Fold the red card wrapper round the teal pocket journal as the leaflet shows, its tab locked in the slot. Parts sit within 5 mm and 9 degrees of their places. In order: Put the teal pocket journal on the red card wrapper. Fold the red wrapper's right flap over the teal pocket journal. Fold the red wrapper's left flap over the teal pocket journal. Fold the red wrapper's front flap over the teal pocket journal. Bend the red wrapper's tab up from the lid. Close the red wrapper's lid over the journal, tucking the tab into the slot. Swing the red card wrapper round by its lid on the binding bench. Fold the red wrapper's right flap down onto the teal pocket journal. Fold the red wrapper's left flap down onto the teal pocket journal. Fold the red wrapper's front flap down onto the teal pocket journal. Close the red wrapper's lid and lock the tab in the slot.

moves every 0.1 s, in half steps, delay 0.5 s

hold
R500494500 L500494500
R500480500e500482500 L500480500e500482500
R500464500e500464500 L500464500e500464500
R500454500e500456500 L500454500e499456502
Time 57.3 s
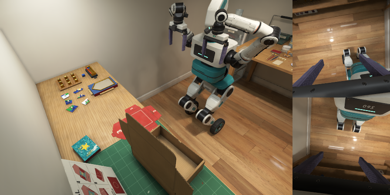C542 R544642548500600500557500418128e548597620 L594643497500600500443500582128e662601481

R500454500e501458498 L500454500e499458502
R500460500e500460500 L500460500e500460500
R500472500e498462503 L500472500e502464497
Re498478503 L500488500e502480497
hold
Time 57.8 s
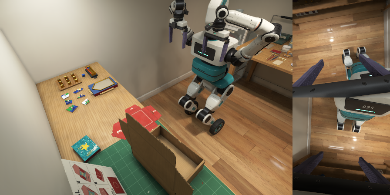C542 R544634548500600500557500418128e548590620 L593635497500600500443500582128e662595481

R500500500
hold
hold
hold
B505500500
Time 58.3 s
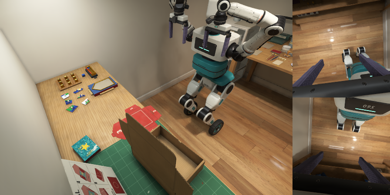C542 R544628548500600500557500418128e548583620 L594629497500600500443500582128e662588481

B514500499
B523500498
B532500497
B540500497
B547500497
B552500496
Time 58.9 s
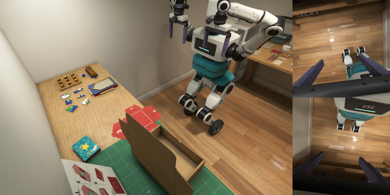C542 R544628548500600500557500418128e548583620 L593629497500600500443500582128e662588481

B558500495
B562499495
B566499495
B568500495
B568500495
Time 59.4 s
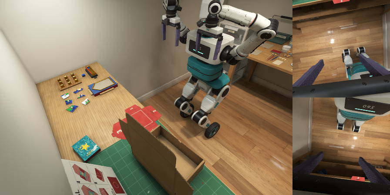C542 R528628538500600500556500417128e533583610 L577629486500600500444500583128e645588470

B567500495
B566500495
B564500495
B560499496
B554499496
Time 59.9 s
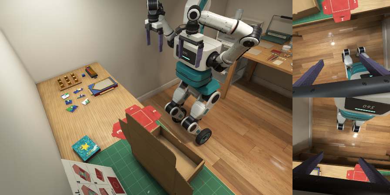C542 R498628521500600500555500416128e504583592 L546629468500600500445500584128e614588450

B548500496
B541500497
B534500498
B526500498
B517500498
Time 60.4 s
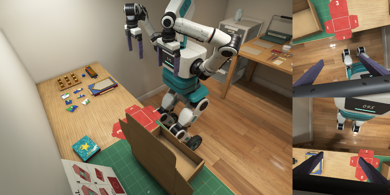C542 R466628502500600500553500415128e475583574 L514629449500600500447500585128e582588430

B508500499
B501500503
B499500509
B500500517
B500500526
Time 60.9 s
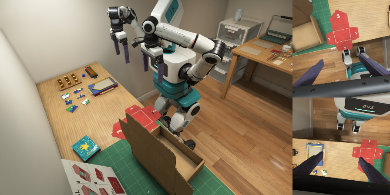C542 R448628492500600500552500415128e457583564 L494629438500600500448500585128e562588418

B500500534
R501500498 L503500499 B501500541
R501500498 B501500548
B500500554
B500500560
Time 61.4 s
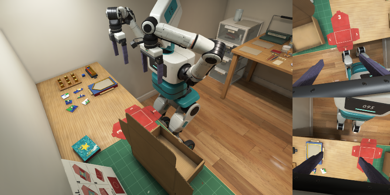C542 R447628489500600500554500416128e454583561 L495629436500600500446500584128e563588418

B500500565
B500500570
B500500574
L502500501 B500500577
B500500579
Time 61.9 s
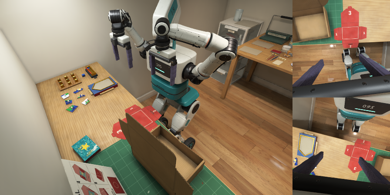C542 R453628475500600500568500426128e449583546 L510629430500600500433500574128e580588424

R501500498 B500500580
B500500581
B500500581
B500500579
B500500577
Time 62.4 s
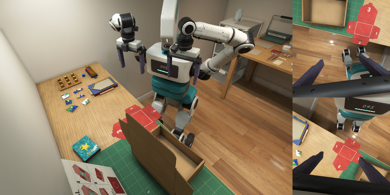C542 R469628454500600500585500447128e445583522 L535629427500600500415500553128e605588440

B500500574
B500500571
B500500566
R499500502 B500500561
B500500555
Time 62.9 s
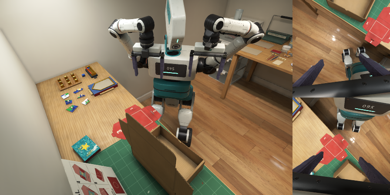C542 R495628436500600500598500479128e451583489 L567629433500600500402500521128e629588471

B500500549
B500500542
R498500499 B500500535
B500500527
B500500519
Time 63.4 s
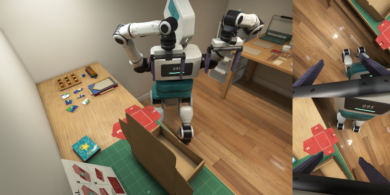C542 R516628429500600500600500503128e459583472 L586629443500600500400500498128e637588491

L498500499 B500500510
hold
R497500501
hold
hold
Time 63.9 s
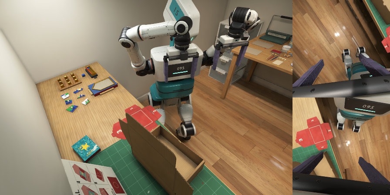C542 R530628427500600500598500518128e467583461 L598629451500600500402500482128e641588507

hold
hold
L503500499
L509498501498496499500
L518496502497492501500
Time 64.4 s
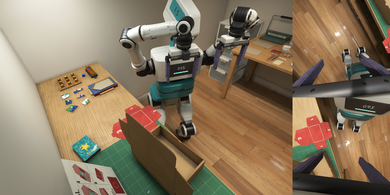C542 R531628427500600500598500519128e467583460 L598629452500600500402500481128e641588509

L526496504496490500500e507502523
L533494504496488500500e507502530
L539492505494486501500e509504534
L547494508492482502500e513508539
L555494511492480502500e517510544
L560494514492478502500e516514546
L564498519492476505500e518518551
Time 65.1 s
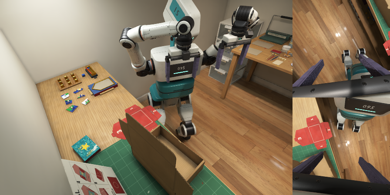C542 R531628427500600500598500519128e467583460 L602628453500600498403500476128e642588512

L566502522492476505500e518522554
L570504525491474506500e521528553
L570510527492474509500e523534554
L569516529494476510500e524540553
L566524530494476513500e523546550
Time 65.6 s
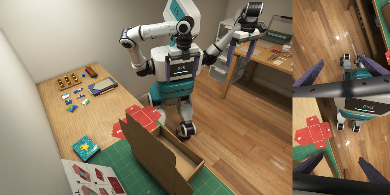C542 R531628427500600500598500519128e467583460 L617627456498599490410494457128e647592526

L564532530493476515500e524552548
L557538529495480516500e526556542
L551546525497482517500e525560535
L542552517498486518500e526564526
L531558510498488518500e527566517
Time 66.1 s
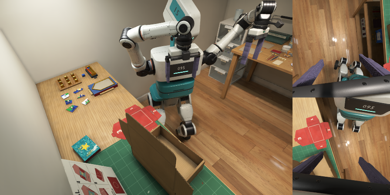C542 R531628427500600500598500519128e467583460 L637630463492598481424482438128e654603541

L521562504500492519500e526568511
L511564497501496517500e525564497
L502564489504500517500e526562485
L491564480504504517500e524562480
L481562474503508514500e524558470
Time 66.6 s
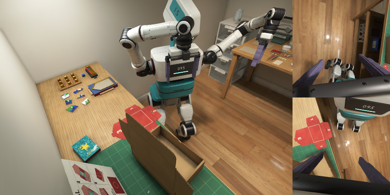C542 R531628427500600500598500519128e468583460 L650640469480595475439468428128e660618549

L471556470504510509500e524554458
L465550469506512506500e521546454
L460544466505514503500e520534449
L458536465506514501500e516526444
L458526465506514499500
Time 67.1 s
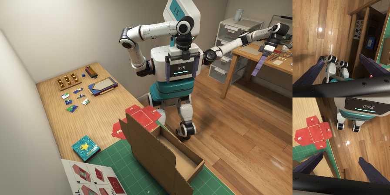C542 R531628427500600500598500519128e467583460 L652658467464590475447458426128e667636548

L459520467505514496500e508512439
Re498500499 L461514468507512493500e507498440
L463508472506510490500e502488444
L464504471505510484500e499480441
L469502474505510484500e496470446
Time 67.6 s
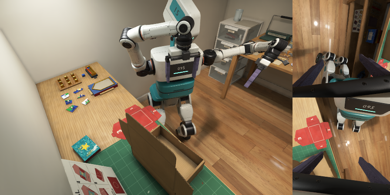C542 R531628427500600500598500519128e467583460 L642671458457589484441458431128e673647535

L477500481505508484500e496472457
L482498484503506483500e493466462
L488498485502504482500e491464469
L492496486502502482500e490466470
L495496490502502482500e490468475
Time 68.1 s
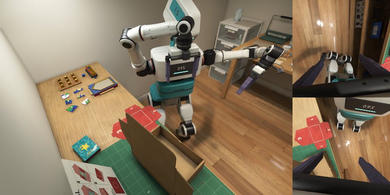C542 R531628427500600500598500519128e467583460 L631675449465593495429469436128e674645515

L498494492502500482500e489466479
L501492494501500484500
L503494495501500484500e490470489
L503494495500500486500
L503494495500498488500e492476495
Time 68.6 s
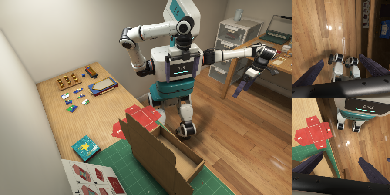C542 R531628427500600500598500519128e468583460 L627674445479598499423483439128e672637508

L504496498501498491500
L504496498
L503496499499500497500
L503498499499500497500
L500500500
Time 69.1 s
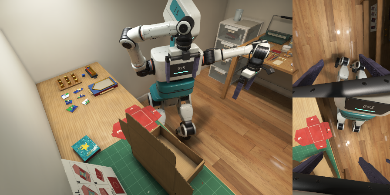C542 R531628427500600500598500519128e467583460 L627672443495600500421496439128e669629503

hold
hold
R471514494500514500500 L500500500500500500474
R444530488500530500500 L500500500500500500460
R430536487500536500500 L498500499500500500460
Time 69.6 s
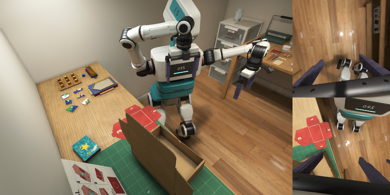C542 R531628427500600500598500519128e468583460 L628672443500600500422500438128e668627502

R431534485500536500500e434522496 L500500500500500500460
R431534485500536500500e431534485 L500500500500500500460
R430536484500536500500e434534492 L498500499500500500465
R431534485500534500500e441532501
R433534486500534500500e443536497
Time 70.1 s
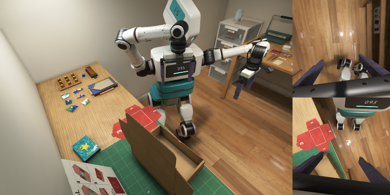C542 R521634425500600500600500501128e458585461 L628672442500600500422500438103e668627502

R431534485502536501500e443538500
R430536484502536501500e447540502 L500500500
R431534485499536502500e448546500
R430534487499536502500e451544507
R430534487500536500500e453542511
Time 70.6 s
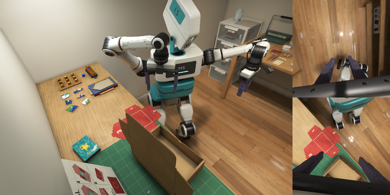C542 R504642422501600500596499471128e443592460 L628672442500600500422500438050e668627502

R431534485502536501500e456548506
R431536485501534503500
R431536485499534502500
R431534485500536500500e462552512
R431534485500536500500e466554509
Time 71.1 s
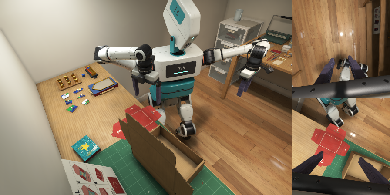C542 R485652418501600500580499440128e428604460 L628672443500600500422500438050e668627502

R430536484499536502500
R431534485501536503500
R432532484502536501500
R432532481499534502500
R431530478499534502500
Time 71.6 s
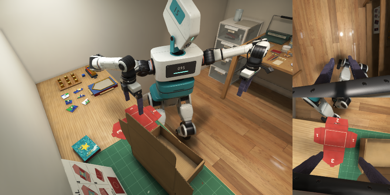C542 R464663413501600500552499414128e414621464 L628672442500600500422500438050e668626502

R432526477499536502500
R433524472500536500500
R432524469500536500500
R434522466499536502500
R433518463499536502500
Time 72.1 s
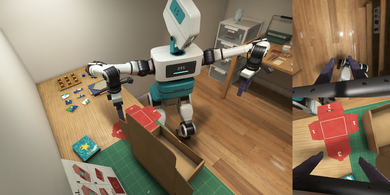C542 R447671409500600500523500403128e409631467 L628672443500600500422500438050e668626502

R433516460499534502500
R434516459499534502500
R437516458499536502500
R438514456499536502500
R439514455499536502500
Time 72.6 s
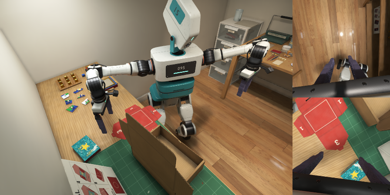C542 R426678400501600500484500401128e407636468 L628672443500600500422500438050e668626502

R440518453499536502500
R441530451499534502500
R448542456498530503500
R469552471498518503500
R490552486497506501500
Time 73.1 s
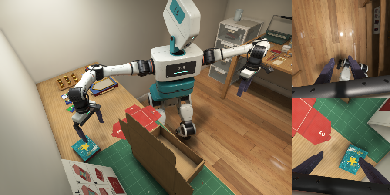C542 R408683388501600501452501412128e412633461 L628672443500600500422500438050e668626502

R499532494
R501510498
hold
hold
R497520498
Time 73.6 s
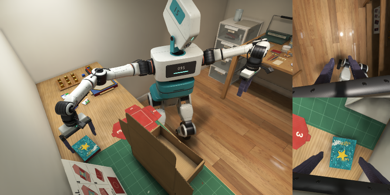C542 R397694380500600500434501425128e417634451 L628672442500600500422500438050e668626502

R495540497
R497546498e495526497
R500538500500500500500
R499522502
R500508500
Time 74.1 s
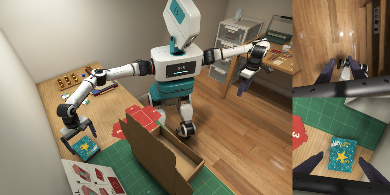C542 R397696380500600500434500425128e417635452 L628672443500600500422500438050e668626502

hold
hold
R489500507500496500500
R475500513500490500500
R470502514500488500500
